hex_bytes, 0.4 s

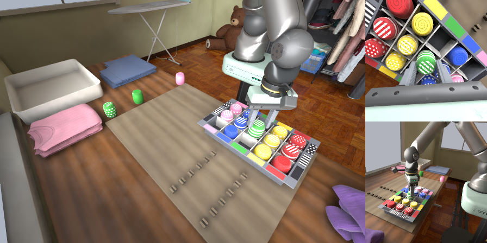R 232 354 364, 0 100 0, -100 0 4, 41. Camera 450, -1 69 73, 100 1 0

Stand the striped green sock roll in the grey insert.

7FE800932800800800B7C
